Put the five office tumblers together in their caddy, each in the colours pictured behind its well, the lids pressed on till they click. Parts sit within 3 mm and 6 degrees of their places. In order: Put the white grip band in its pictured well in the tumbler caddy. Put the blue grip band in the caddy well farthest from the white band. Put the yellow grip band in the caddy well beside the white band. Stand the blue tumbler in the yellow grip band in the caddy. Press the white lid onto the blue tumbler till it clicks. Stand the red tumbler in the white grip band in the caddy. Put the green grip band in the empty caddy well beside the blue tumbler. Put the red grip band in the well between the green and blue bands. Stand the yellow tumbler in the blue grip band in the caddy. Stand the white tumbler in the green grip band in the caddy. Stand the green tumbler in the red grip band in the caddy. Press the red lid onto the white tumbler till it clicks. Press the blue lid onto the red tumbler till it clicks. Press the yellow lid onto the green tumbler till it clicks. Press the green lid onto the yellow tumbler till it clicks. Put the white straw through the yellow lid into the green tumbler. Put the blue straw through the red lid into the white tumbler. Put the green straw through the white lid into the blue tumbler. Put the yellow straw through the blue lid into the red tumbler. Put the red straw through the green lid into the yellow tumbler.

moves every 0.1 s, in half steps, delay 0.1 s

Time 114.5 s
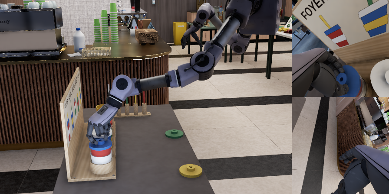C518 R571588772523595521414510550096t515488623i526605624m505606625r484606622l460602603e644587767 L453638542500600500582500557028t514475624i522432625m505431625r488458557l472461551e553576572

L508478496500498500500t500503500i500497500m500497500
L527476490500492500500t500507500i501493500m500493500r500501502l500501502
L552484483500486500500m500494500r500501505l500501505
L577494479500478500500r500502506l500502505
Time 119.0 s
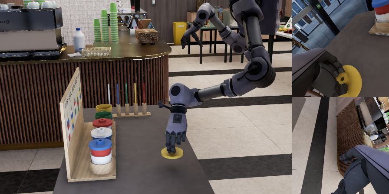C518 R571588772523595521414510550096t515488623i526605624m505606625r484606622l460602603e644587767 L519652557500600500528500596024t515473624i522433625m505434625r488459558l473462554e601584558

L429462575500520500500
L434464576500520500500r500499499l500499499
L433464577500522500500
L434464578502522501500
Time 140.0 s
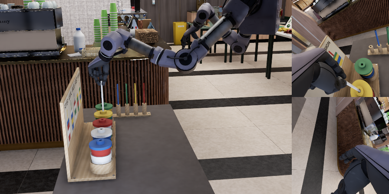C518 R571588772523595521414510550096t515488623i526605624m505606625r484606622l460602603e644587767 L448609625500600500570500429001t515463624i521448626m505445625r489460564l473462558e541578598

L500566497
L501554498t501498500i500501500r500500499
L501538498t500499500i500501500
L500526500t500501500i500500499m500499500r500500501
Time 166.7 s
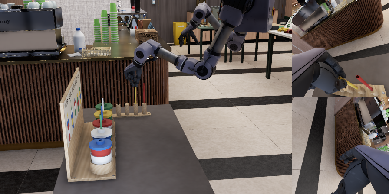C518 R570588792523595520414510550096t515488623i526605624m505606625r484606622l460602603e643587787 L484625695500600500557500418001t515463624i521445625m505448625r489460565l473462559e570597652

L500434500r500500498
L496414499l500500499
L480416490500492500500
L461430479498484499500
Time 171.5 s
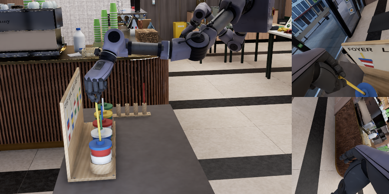C518 R570588792523595520414510550096t515488623i526605624m505606625r484606622l460602603e643587787 L452597540500600500558500582001t515463624i521445626m505448625r489460564l473463557e547558578

hold
hold
hold
L500514503
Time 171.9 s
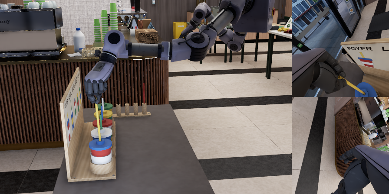C518 R570588792523595520414510550096t515488623i526605624m505606625r484606622l460602603e643587787 L452597540500600500558500582001t515463624i521445626m505448625r489460564l473463557e547558578

L500530503
L504550505
L504566505
L505578506
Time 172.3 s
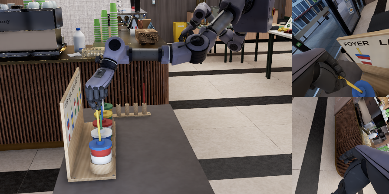C518 R570588792523595520414510550096t515488623i526605624m505606625r484606622l460602603e643587787 L453608541500600500558500582001t515463624i521445626m505448625r489460564l473463557e548562581

L504574508
L504562505
L502548504t500499500
L500534503m500501500
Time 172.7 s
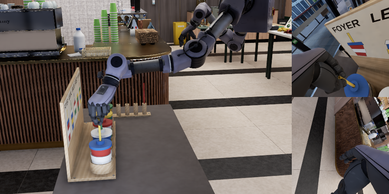C518 R570588792523595520414510550096t515488623i526605624m505606625r484606622l460602603e643587787 L453622542500600500558500582001t515463624i521445626m505448625r489460564l473463557e547567586

L500524500t500501500i500499500m500499500
L500512500
Lt500501500i500498500m500499500
Lt500501500m500498500
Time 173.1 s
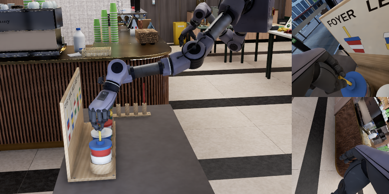C518 R570588792523595520414510550096t515488623i526605624m505606625r484606622l460602603e643587787 L453625542500600500558500582004t515464625i521444626m505447626r489460564l473463557e546568588

Lt500503500i500497500m500496500
Lt500506500i501494500m500491500r500500501l500500501
Lt500508500i501492500m500490500r500500502
Lt500505500l500500502
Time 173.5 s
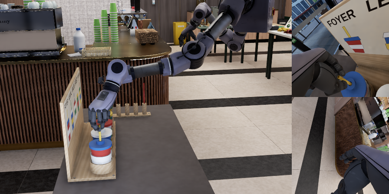C518 R570588792523595520414510550096t515488623i526605624m505606625r484606622l460602603e643587787 L453625542500600500558500582016t515470625i522438625m505438625r489460564l473463558e546568588

L500498497
Lr500500501
hold
hold
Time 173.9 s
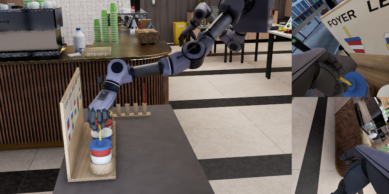C518 R570588792523595520414510550096t515488623i526605624m505606625r484606622l460602603e643587787 L453625542500600500558500582022t515472625i522435626m505435625r489460566l473463560e546568588

L500484500
L500464503t500498500i500502500m500502500
L503440510500510500500t501497499r500500499l500500499
L507426525500520500500t500498500r500500501l500499500
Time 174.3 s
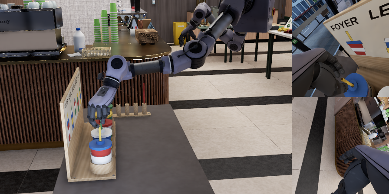C518 R570588792523595520414510550096t515488623i526605624m505606625r484606622l460602603e643587787 L454617543499600500560501580019t515470624i522436626m505436625r489460566l473462559e549566582

L514438549501528498500r500500501l500500501
L520458576501534498500r500500501l500500501
L525478592501536498500
L528488596503536500500r500500499
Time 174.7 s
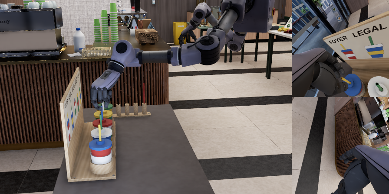C518 R570588792524595520414511550096t515488623i526605624m505606625r484606622l460602603e643587787 L457607557500600499577501564018t515470625i522436626m505437625r489460567l473462560e560559569

L527492600503538500500
L528492599501538498500
L528492601501538498500
L526492597503538500500
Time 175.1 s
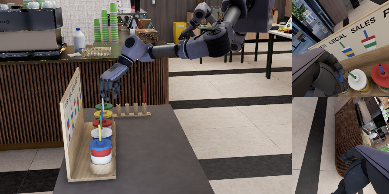C518 R570588792523595520414511550096t515488623i526605624m505606625r484606622l460602603e643587787 L464605579500600499592501540018t515470625i522436626m505437625r489460566l473462560e565551561

L525492599503538500500
L525492599501538498500
L525492599501536498500
L526492597503536500500
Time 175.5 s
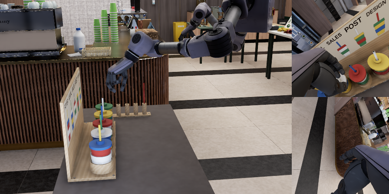C518 R570588792524595521414510550096t515488623i526605624m505606625r484606622l460602603e643587787 L469603601500600499599500513018t515470625i522436626m505437625r489460566l473462560e566555563

L527492600503538500500
L525492596500538500500
L525492599500538500500
L525492599501536498500
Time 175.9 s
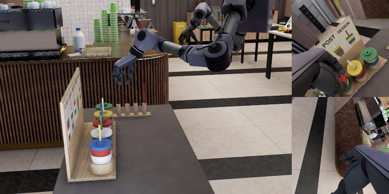C518 R570588792524595521414510550096t515488623i526605624m505606625r484606622l460602603e643587786 L475601622500600499599500484018t515470625i522436626m505437625r489460566l473462560e567572575

L526494597501536498500
L528496596500536500500
L528502596500536500500
L526506597500538500500
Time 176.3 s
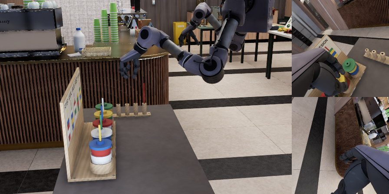C518 R570588792524595521414510550096t515488623i526605624m505606625r484606622l460602603e643587786 L481601644500600500591500458018t515470625i522436626m505437625r489460566l473462560e566589596

L525510596500538500500
L526514597501538498500
L526520597501536498500
L528524596500536500500
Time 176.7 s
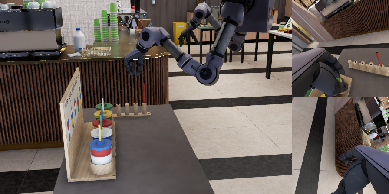C518 R570588792524595521414510550096t515488623i526605624m505606625r484606622l460602603e643587786 L487604665500600500575500434018t515470625i522436626m505437625r489460566l473462560e568598623

L527526593500536500500
L527526590500536500500
L525526589500536500500
L524526583500532500500
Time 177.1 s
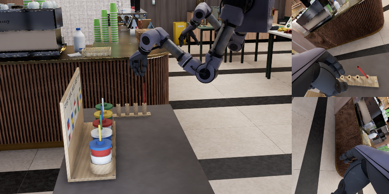C518 R570588792524595521414510550096t515488623i526605624m505606625r484606622l460602603e643587786 L493610685500600500554500416018t515470625i522436626m505437625r489460566l473462560e572599645

L518520564500526500500
L512512538500516500500
L506506516500508500500
hold
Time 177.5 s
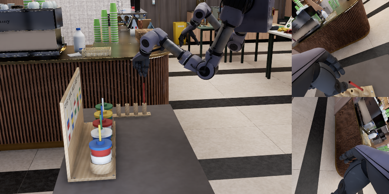C518 R570588792523595521414510550096t515488623i526605624m505606625r484606622l460602603e643587787 L496613695500600500542500409018t515470625i522436626m505437625r489460566l473462560e574598655

hold
hold
L498504499500504500500
L497512500500510500500
L499522502500518500500
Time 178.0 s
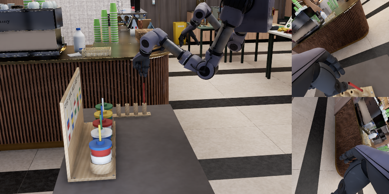C518 R570588792523595520414510550096t515488623i526605624m505606625r484606622l460602603e643587787 L496613696500600500539500408018t515470625i522436626m505437625r489460566l473462560e573598654

L501530498500524500500
L500538497500518500500
L500544497501508498500t500498500i500502500m500502500
L502542501501504498500t500494500i499506500m500505500
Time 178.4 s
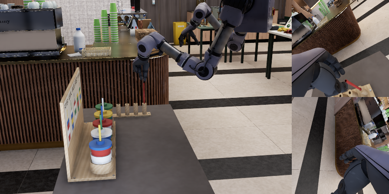C518 R570588792523595520414510550096t515488623i526605624m505606625r484606622l460602603e643587787 L495621695500600500526500404018t515470625i522437626m505437625r489460566l473462560e572598650

L500532500m500505500
L500518500t500495500i499506500m500506500
L501506498t500495500i499506500m500506500
Lt500495500i499506500m500506500
